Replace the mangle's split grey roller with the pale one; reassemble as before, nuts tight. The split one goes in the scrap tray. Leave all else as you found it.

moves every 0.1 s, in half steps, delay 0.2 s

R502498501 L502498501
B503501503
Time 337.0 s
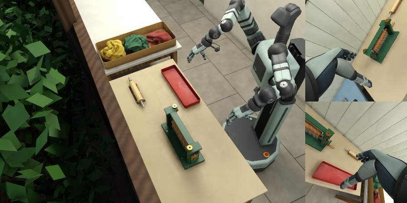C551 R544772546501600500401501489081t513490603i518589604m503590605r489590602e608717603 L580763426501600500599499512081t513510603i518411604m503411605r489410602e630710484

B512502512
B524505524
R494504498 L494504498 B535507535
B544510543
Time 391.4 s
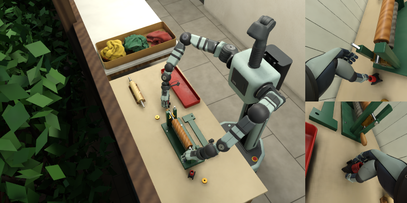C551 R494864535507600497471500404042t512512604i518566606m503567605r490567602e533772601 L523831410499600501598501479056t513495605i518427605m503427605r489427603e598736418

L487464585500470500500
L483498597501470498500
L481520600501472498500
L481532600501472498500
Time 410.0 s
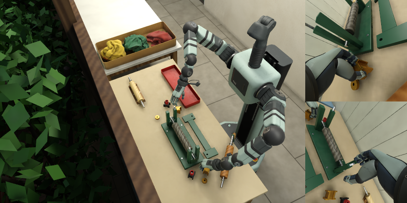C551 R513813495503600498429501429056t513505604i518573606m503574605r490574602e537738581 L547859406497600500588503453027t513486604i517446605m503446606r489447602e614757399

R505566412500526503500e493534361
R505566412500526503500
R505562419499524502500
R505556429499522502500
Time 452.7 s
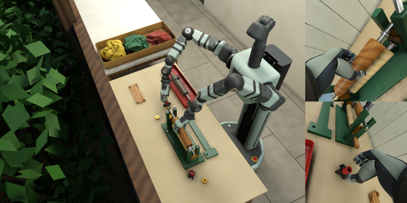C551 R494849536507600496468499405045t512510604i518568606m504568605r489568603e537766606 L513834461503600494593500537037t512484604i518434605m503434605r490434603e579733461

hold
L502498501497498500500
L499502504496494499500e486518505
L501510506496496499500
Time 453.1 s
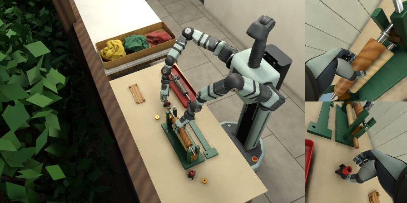C551 R494849536507600496468499405045t512510604i518568606m504568605r489568603e537766606 L513834461503600493593500537037t512484604i518434605m503434605r490434603e579733461

L502514501e484524491
L504514498t503467488e485522487
L504510498e488520486
hold
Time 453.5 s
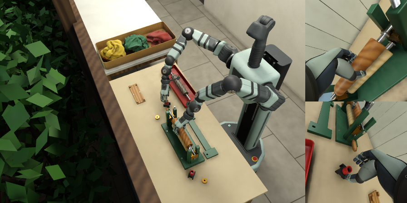C551 R494850536507600496468499405045t512510604i518568606m504568605r489568603e537766606 L512838462504600491592500539037t512484604i518434605m503434605r490434603e577736461

hold
hold
hold
L503500500t502474492i499515497m500507498r500504499
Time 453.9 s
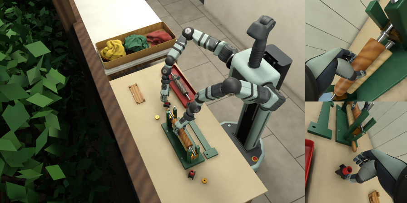C551 R494849536507600496468499405045t512510604i518568606m504568605r489568603e537766606 L512839462503600491592500539037t513484604i518434605m503434605r490434603e576738459

Lt500491499i499505500m500503500r500502500
L504498498t500501500i500499500m500499500r500499500
hold
L504496498i501499500m500499500r500499500
L503490500t500500499i500499500m500499500r500498500
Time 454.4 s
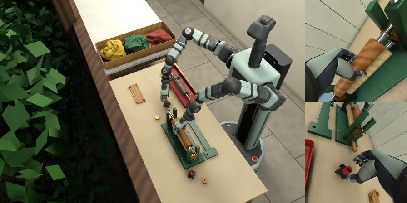C551 R494849536507600496468499405045t512510604i518568606m504568605r489568603e537766606 L512839462503600491592500539040t513486605i518433606m503433606r490433603e576738459

L504466501t500502500i500497500m500497500r500497500
L505442494t500504500i500496500m500496500r500496500
L511430461502510501500i500498500m500497500r500498500
L517436426503522500500m500500499r500501500
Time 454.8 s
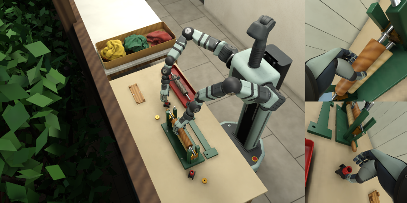C551 R494850536507600496468499405045t512510604i518568606m504568605r489568603e537766606 L512836462504600491592500539043t513487604i518431606m503431606r490431603e577736459

L523446401503528500500t500501500i499502500m500502500
L525456392504530501500i499503500m500503500
L525458392504532501500t500499500
L525458392503532500500
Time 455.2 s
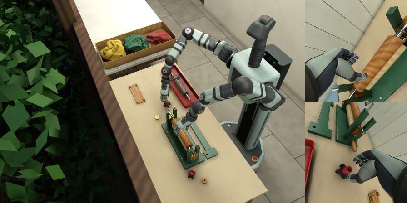C551 R494849536507600496468499405045t512510604i518568606m504568605r489568603e537766606 L514825452503600492595500530049t513490604i518429606m503429605r490430603e587727446

L524462393503532500500
L525474392503532500500
L522518402503532500500
L519560417503532500500
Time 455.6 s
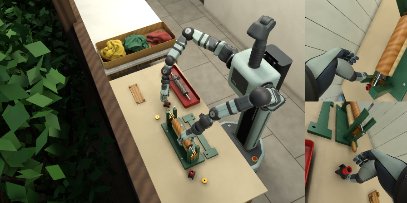C551 R494849536507600496468499405045t512510604i518568606m504568605r489568603e537766606 L519815427501600495600499505045t513490604i518432606m503432605r490431603e602725428

L515590436503532500500
L511598448503532500500
L510596460504528501500
L510586470503524502500
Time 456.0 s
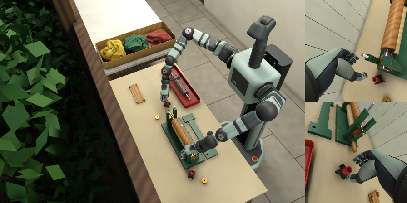C551 R494849536507600496468499405045t512510604i518568606m504568605r489568603e537766606 L523822411500600497599499484045t513490604i518432606m503432605r490431603e604735415

L508568476502520501500
L506554482500516500500
L504536488502512501500
L504524495502508501500
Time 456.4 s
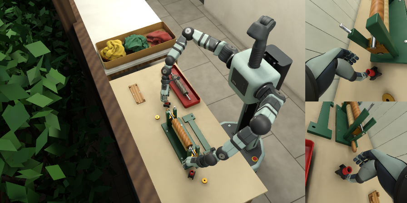C551 R494849535507600496468499405045t512510604i518568606m504568605r489568603e537766606 L525843402500600499593500464045t513490604i518432606m503432605r490431603e600750408

L502510497
hold
hold
hold
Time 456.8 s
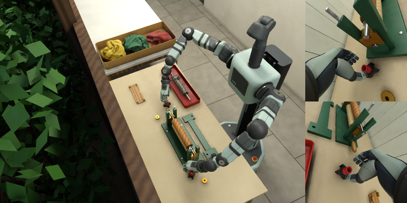C551 R494849536507600496468499405045t512510604i518568606m504568605r489568603e537766606 L525849400500600500591500458045t513490604i518432606m503432605r490431603e598756407

hold
hold
hold
L500498503
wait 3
R501516498 L506516502501500498500
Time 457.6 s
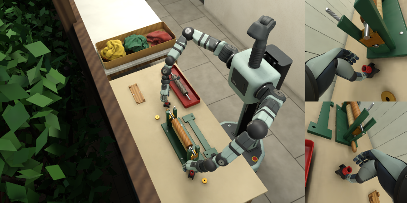C551 R494849536507600496468499405045t512510604i518568606m504568605r489568603e537766606 L525849400500600500591500458045t513490604i518432606m503432605r490431603e598756407

R501534498 L509534502501502498500
R500550500 L506548502
R500550500 L502548501
R503546500e488528489 L502544501
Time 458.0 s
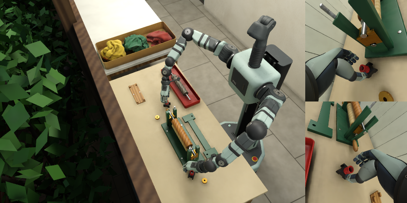C551 R494853535507600497468499405045t512510604i518568606m504568605r489569603e536767605 L525853401500600501591500458045t513490604i518432606m503432605r490431603e597759407

R503536500499500502500t500502500i500498500m500498500r500498500 L504534501t500498500i500502500m500502500r500502499e494532498
R502524501t500506500i500495500m500495500r500495500 L503522502t500495500i500505500m500505500r500505499e501526496
R502514501i500495500r500495500 L503514500m500505500e497518500
Ri500495500m500495500r500494500 Lt500496500i500506500m500505500r500505500e494512501
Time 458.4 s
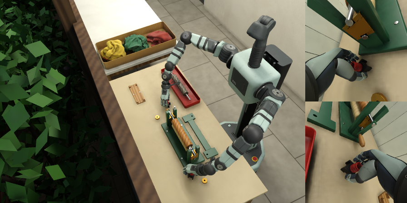C551 R494862535507600496468499405045t512510604i518568606m504568605r489568603e534772603 L525861401501600501590500457045t513490604i518432606m503432605r490431603e595766406

Rt500504500i500494500m500495500r500494500 L502502501t500496500i500506500m500505500r500504500
Ri500494500m500495500r500494500 Lt499496500i500506500m500505500r500504500
Rt500504500i500494500m500495500r500494500 Lt499496500i500507500m500506500r500504500
Rt500501500i500498500m499500500r500494499 Lt499500500i500503500m500501500r500505500
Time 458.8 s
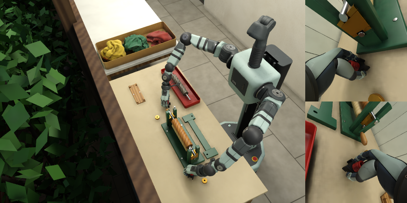C551 R493865535507600496468498405033t513516604i518562606m504562605r489561603e534773603 L525864401500600501590500457033t513484604i517439606m503438605r490437602e595768406

Rt501509498i499495498m500499499r501498499 Lt501491498i500506498m500502499r500507500
Rt501519496i499490497m500497498r501497499 Lt502481496i500510497m501504498
Rt502524493i499487496m500494498r501497499 Lt503475493i500512496m501506498r500502499
Lt502476493r500503499
